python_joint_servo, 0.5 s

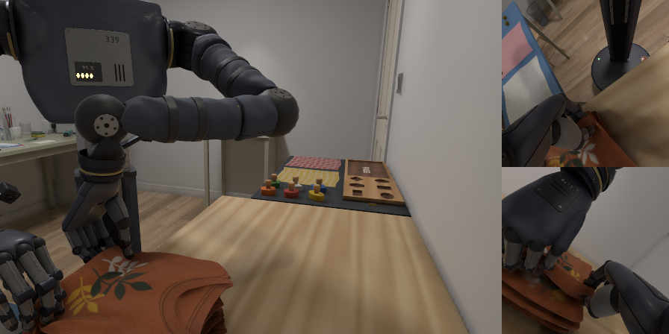R joints 26 57 -63 115 14 -16 38, 469 -114 87, 33 33 -88, 62 62 47, 2, tips 12 43 122, 19 60 126, 3 61 126, -13 53 122, -27 54 110. L joints 62 14 -88 103 70 -85 -48, 377 -13 89, 33 33 -88, 63 62 47, 0, tips 20 -42 123, 20 -59 126, 4 -57 125, -13 -51 122, -28 -53 109. Torso joints 761. Base. Camera 890 -53 355, -85 46 -24, 47 88 1
right.servo_j([0.457, 0.988, -1.099, 2.007, 0.249, -0.271, 0.655])
right.gripper.move(0.002)
right.move_thumb(0.012, 0.043, 0.122)
right.move_index(0.019, 0.060, 0.126)
right.move_middle(0.003, 0.061, 0.126)
right.move_ring(-0.013, 0.053, 0.122)
right.move_little(-0.027, 0.054, 0.110)
left.servo_j([1.090, 0.248, -1.530, 1.796, 1.216, -1.488, -0.833])
left.gripper.move(0.000)
left.move_thumb(0.020, -0.042, 0.123)
left.move_index(0.020, -0.059, 0.126)
left.move_middle(0.004, -0.057, 0.125)
left.move_ring(-0.013, -0.051, 0.122)
left.move_little(-0.028, -0.053, 0.109)
torso.move(0.761)
base.move(0.000, 0.000, 0.000)

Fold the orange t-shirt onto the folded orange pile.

right.servo_j([0.443, 0.998, -1.090, 2.016, 0.243, -0.268, 0.659])
right.gripper.move(0.001)
right.move_thumb(0.015, 0.035, 0.124)
right.move_index(0.021, 0.059, 0.125)
right.move_middle(0.004, 0.060, 0.125)
right.move_ring(-0.013, 0.061, 0.122)
right.move_little(-0.028, 0.062, 0.110)
left.servo_j([1.088, 0.238, -1.532, 1.797, 1.212, -1.489, -0.822])
left.move_thumb(0.015, -0.035, 0.124)
left.move_index(0.021, -0.059, 0.125)
left.move_middle(0.004, -0.060, 0.125)
left.move_ring(-0.013, -0.059, 0.121)
left.move_little(-0.028, -0.062, 0.109)
